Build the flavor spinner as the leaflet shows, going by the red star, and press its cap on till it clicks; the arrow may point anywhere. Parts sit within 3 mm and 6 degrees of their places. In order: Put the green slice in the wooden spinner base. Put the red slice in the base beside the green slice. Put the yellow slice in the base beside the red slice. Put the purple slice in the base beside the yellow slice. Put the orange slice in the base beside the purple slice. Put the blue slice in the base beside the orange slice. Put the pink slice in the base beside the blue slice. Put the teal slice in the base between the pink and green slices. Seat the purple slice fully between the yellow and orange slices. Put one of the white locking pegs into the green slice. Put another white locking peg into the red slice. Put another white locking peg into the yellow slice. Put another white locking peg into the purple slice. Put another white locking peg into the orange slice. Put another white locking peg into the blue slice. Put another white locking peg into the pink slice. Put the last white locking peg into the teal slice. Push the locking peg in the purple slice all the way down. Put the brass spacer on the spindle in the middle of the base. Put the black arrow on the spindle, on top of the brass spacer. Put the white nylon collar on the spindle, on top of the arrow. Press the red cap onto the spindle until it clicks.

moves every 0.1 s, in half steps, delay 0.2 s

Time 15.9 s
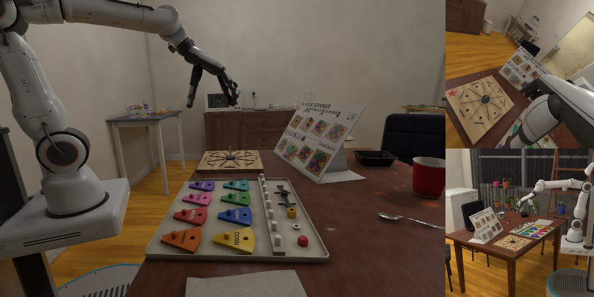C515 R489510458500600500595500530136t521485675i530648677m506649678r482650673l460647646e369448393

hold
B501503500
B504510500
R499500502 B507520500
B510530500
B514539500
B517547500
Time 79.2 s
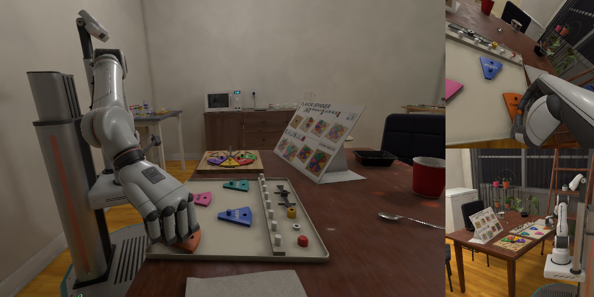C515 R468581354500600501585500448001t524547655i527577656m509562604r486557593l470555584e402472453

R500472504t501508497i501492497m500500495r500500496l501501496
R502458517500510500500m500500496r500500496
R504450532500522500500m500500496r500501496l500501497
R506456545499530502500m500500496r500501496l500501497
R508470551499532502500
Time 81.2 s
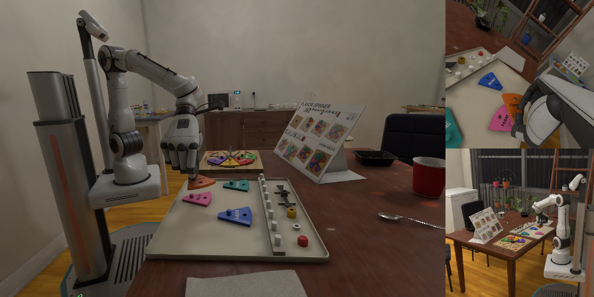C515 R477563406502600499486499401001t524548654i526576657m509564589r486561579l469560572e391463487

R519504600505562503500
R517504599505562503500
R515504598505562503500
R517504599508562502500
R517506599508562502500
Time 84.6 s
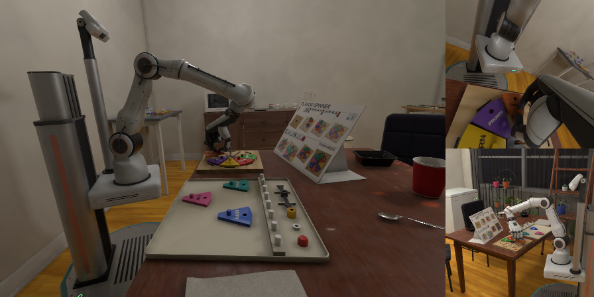C515 R491571494500600500415500552001t524548654i527576656m509564589r486561579l469560572e425472487

R508516502501508519500
R504516500500504516500
R503514499501502510500
R501510498
R501506498499500497500
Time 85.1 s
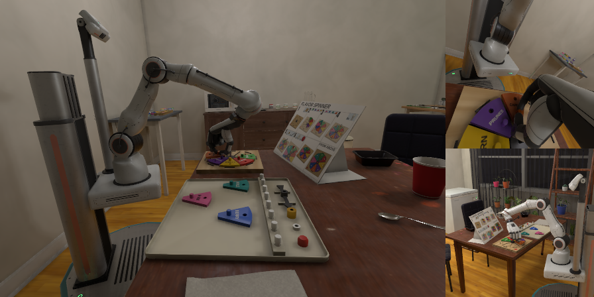C515 R492575494486599501418488556001t524548654i527576656m509564589r486561579l469560572e435478486

R503502499499500495500
R500500500498500492500
R497502498500498488500
R497502498500500491500
hold
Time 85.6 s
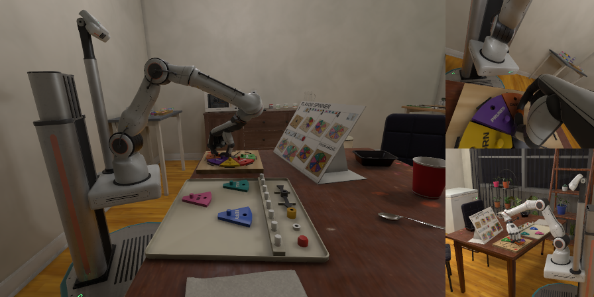C515 R493577494491600500418493556001t524548654i527576656m509564589r486561579l469560572e433476486

hold
R498498499t502506498i501494497
R498496499t500502499i500498499
Rt500499500i500501500
Rt500499500i500501500
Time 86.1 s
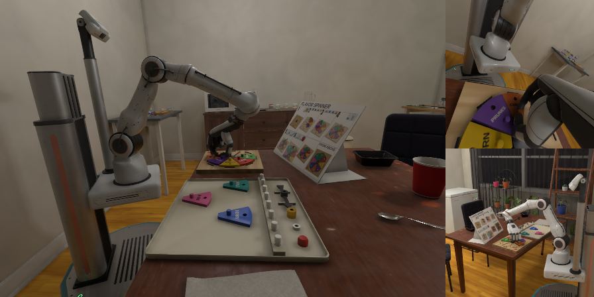C515 R493577494493600500418494557001t524548654i527577656m509564589r486561579l469560572e432476486

Rt500498500i500502500
R500496500t500498500
R500486500t500494499i499507499m500499503r500499502l500499502
R499476497500496500500t500495500i498512499m500499508l500500504
R499470481500484500500t500498500m500499508r500497508l500498505
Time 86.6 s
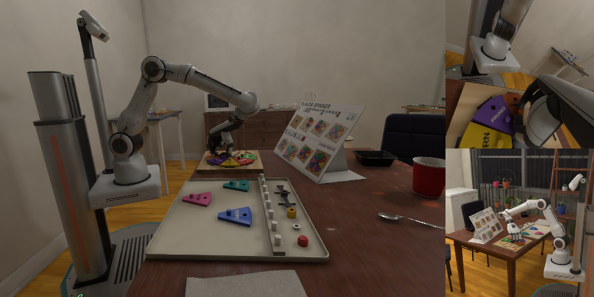C515 R493576494493600500418494557005t524545654i527580657m509564589r486561579l469560572e432476486

R500470459500468500500t501502501i499504501m500500509r500498505l501497508
R503476437500452500500m500500508r500496506l501498505
R504484424497442501500m500499507r500497505l501500504
R505492418497438501500r500498504l501500502
R503494414497434501500r500500503l501500502
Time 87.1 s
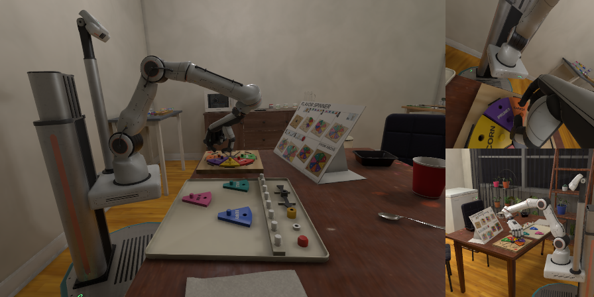C515 R494569481494600499403495525011t525544655i525590657m509562603r486556589l469557581e432476486

R503494414496434500500m500500501r500501502
R504496417496434500500r500501502l500499502
R502496416497434501500r500501502
R502496411498434499500
R504496412498434499500r500501501l501500500
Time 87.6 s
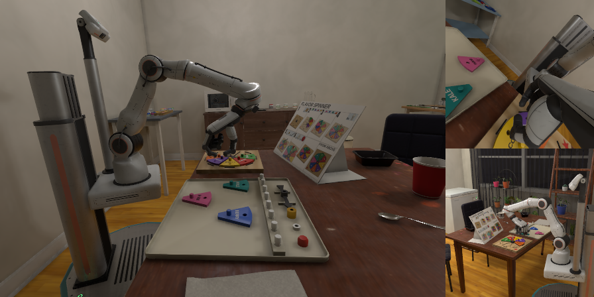C515 R495568460497600497405496469010t525544655i525590657m509562605r486556593l469556584e428473485

R503498414498434499500l501500500
R503498414498434499500
R502498411499434497500
R503498414499434497500
R504498412498434499500
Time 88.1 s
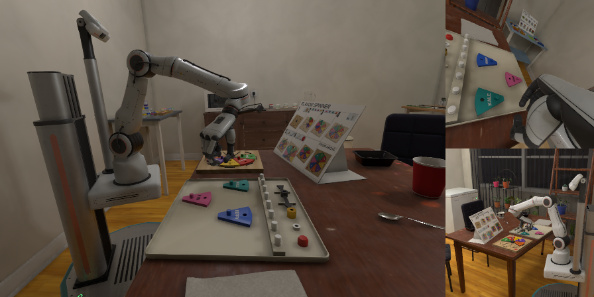C515 R497568434499600499447498415010t525544655i525590657m509562605r486557594l470556585e415468484

R503500414498434499500
R503502414499434497500
R503502414499434497500
R505504415498434499500
R504504424499442497500
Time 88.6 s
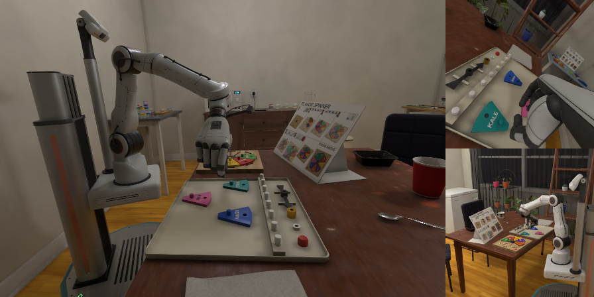C515 R498568413499600501501501400010t525544655i525590657m509562605r486557594l470556585e404465482

R502504432499446497500
R502504439498452496500
R501504445498460496500
R501504454498464496500
R501504457500466496500
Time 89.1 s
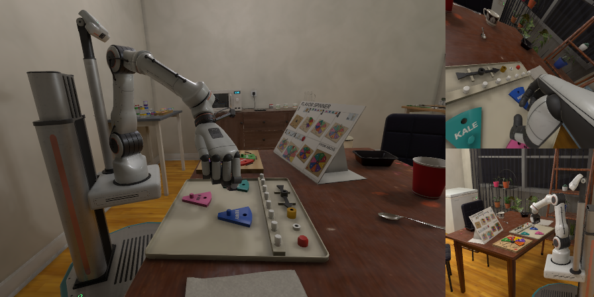C515 R499570394498600501551502414010t525544655i525590657m509562605r486557594l470556585e403466476

R503506458500468496500
R503506458499468497500
R502508460499470497500
R503510463500470496500
R502512469500474496500
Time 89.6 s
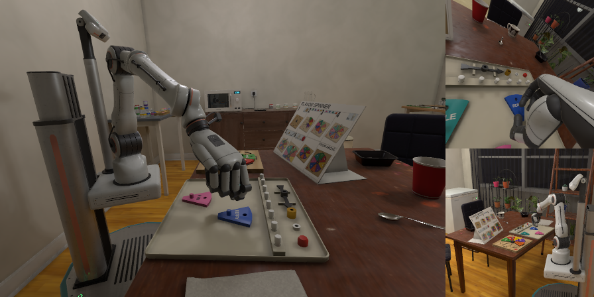C515 R500572381498600500575501434010t525544655i525590657m509562605r486557594l470556585e407468467

R501510478499484497500
R501508489499492497500
hold
hold
hold
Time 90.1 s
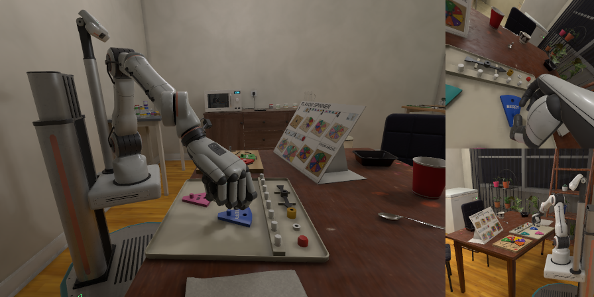C515 R501575375500600500585500448010t525544655i525590657m509562605r486557594l470556585e410471462

hold
hold
R498498503
hold
hold
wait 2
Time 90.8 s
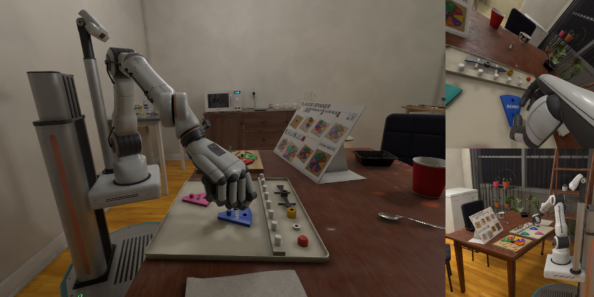C515 R501575375500600500585500448010t525544655i525590657m509562605r486557594l470556585e409470462

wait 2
R502506504
R503516502
R503522502
R499522502
R499516502
R500510500
R500504500
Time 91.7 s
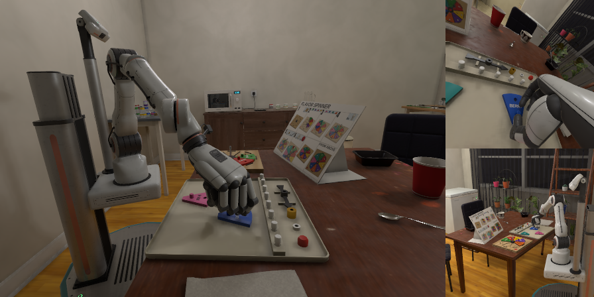C515 R501580375500600500585500448010t525544655i525590657m509562605r486557594l470556585e411471460

hold
hold
Rt500505500i501495500
hold
Ri500495500
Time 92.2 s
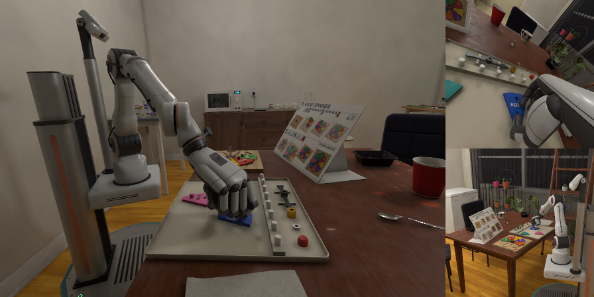C515 R501581375500600500585500448007t525546655i526587656m509562605r486557594l470556585e411472460

R499500502t500498499i500495500
hold
Rt500497500i501496501
Ri501496500
Ri500496500
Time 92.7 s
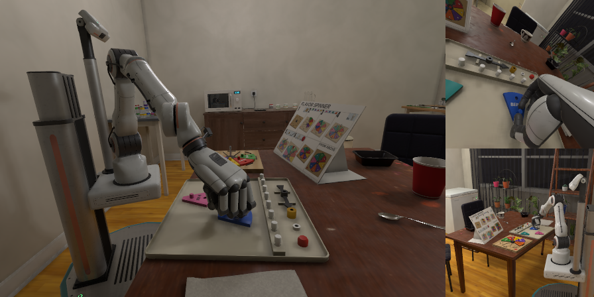C515 R501581375500600500585500448004t525545654i526580656m509562605r486557594l470556585e411472460

Ri500495500
hold
Rt500505499i500499499r500500499
Rt501509497i501498498m500500496r500500496l500500496
Rt501512496i501495496l501500496
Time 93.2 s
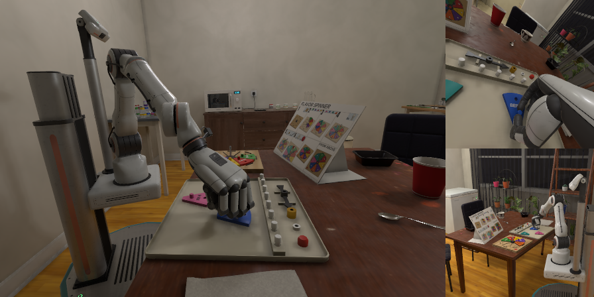C515 R501581375500600500585500448002t524545655i526576656m509562605r486557593l470556584e411472460

Rt501509497m500500495r500500496l501501496
R499492502t501509497i501493497m500500495r500500496l501501496
R499480502r500500496
R499464511500496500500m500500496r500501496l500501497
R499450530500486500500i501492496m500500496r500501496l500501497
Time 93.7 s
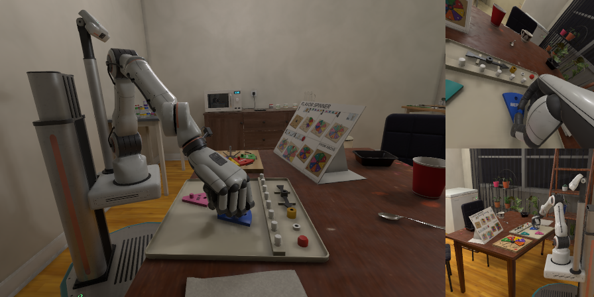C515 R501580375500600500585500448000t524548654i526577656m509562598r486557587l470557578e411471461

R499446555500472500500
R497450579500460500500t501508497m500500496r499501496l500501497
R497456595500452500500m500500496l500501497
R496462604503446499500
R497468606504444500500m500502498r500502498l500501498
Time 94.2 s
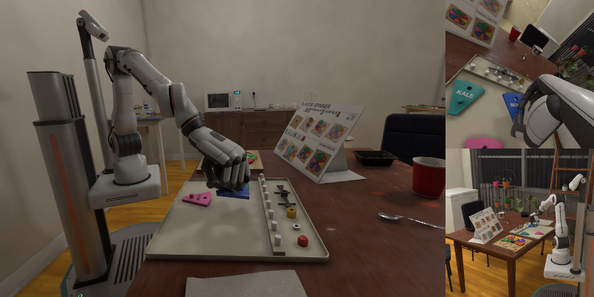C515 R501567391500600498597499474000t524548655i526577656m510562592r486558581l469559574e404467470

R496472608504444500500
R496476608503444502500
R496478608503444502500m500500499r499502499
R498480609504442500500
R497484606506444501500
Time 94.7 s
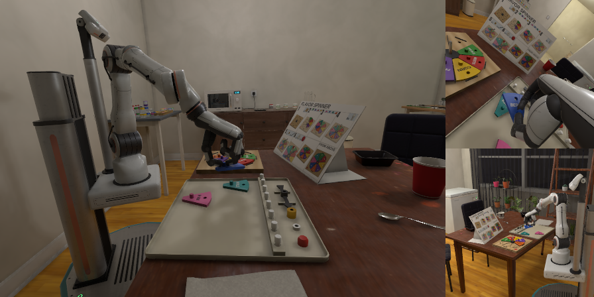C515 R500559423501600498595500532001t524548655i526577656m510564589r486561579l469560572e399465478

R496486608505444503500
R496488608503444502500
R495490610503444502500
R496492608505444503500
R498492609505442503500
